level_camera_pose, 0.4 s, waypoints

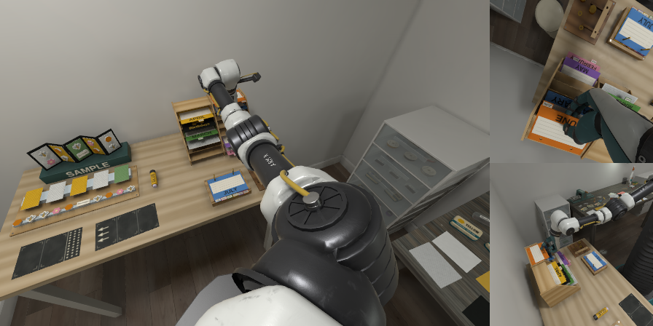R -62 493 804, -14 47 87, 7 88 -46, 12, tips 15 34 124, 24 60 125, 6 61 125, -10 40 66, -21 39 59. Base. Head -55 48. Camera 710, 0 74 67, 100 0 0
R485623451486547587507588454012t500500500i500500500m500500500r500500500l500500500 B500500500 E500500

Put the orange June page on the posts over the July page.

R484623452486547587507588454010t500502500i500498500m500498500
